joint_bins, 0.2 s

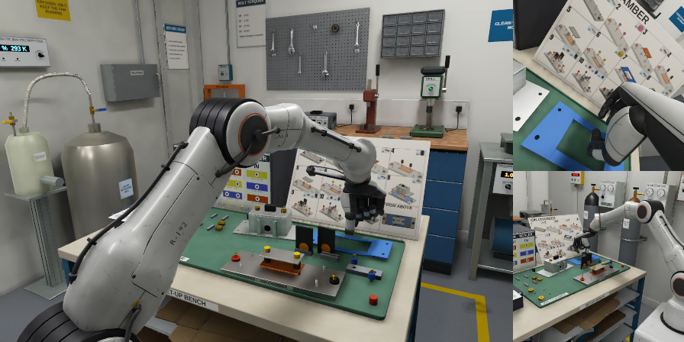R joints 19 41 70 6 39 -35, 820 -204 36, 0 -1 -100, 100 -7 0, 14, tips 25 41 155, 24 92 157, 9 62 105, -14 58 94, -30 55 85. Torso joints 439. Base. Camera -169 -343 491, 88 40 -27, 40 -91 -3

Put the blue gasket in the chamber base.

128 130 130 131 123 127 27 128 128 128 128 128 128 128 128 128 128 128 128 128 128 128 128 128 128 128
